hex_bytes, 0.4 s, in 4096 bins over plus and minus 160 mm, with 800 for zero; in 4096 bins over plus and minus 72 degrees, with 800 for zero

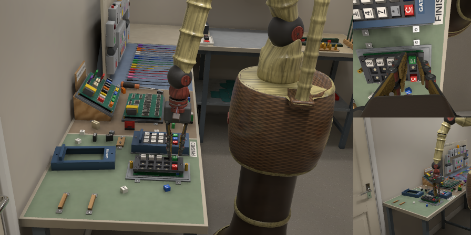R 30 722 1196, -1 100 0, 100 1 -3, 24. Base. Camera 797, 2 44 90, 100 -5 0

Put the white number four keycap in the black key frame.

CDE8167C47FD7FB99AC90800800800
